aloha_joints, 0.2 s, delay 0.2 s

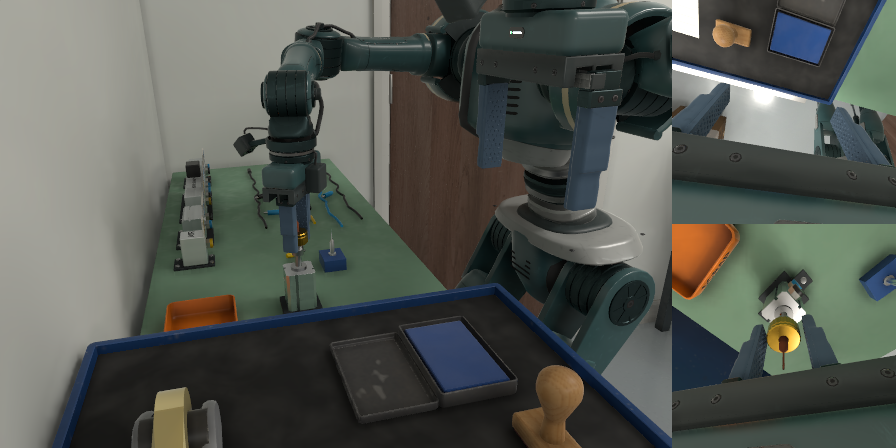R joints 95 -3 -99 70 -83 84 -74, 470 82 118, 1 -1 -100, -55 -83 0, 39. L joints 7 113 8 107 117 -97 19, 340 435 301, 0 0 -100, 0 -100 0, 110. Torso joints 411. Base. Camera 602 791 424, -24 -90 -37, -96 27 -3
[0.130, 1.978, 0.132, 1.865, 2.038, -1.694, 0.326, 1.00, 1.653, -0.048, -1.721, 1.224, -1.448, 1.458, -1.299, 0.35, 0.411, 0.000, 0.000, 0.000]

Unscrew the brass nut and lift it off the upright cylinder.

[0.129, 1.979, 0.132, 1.864, 2.038, -1.694, 0.326, 1.00, 1.690, -0.056, -1.772, 1.220, -1.390, 1.422, -0.379, 0.35, 0.411, 0.000, 0.000, 0.000]
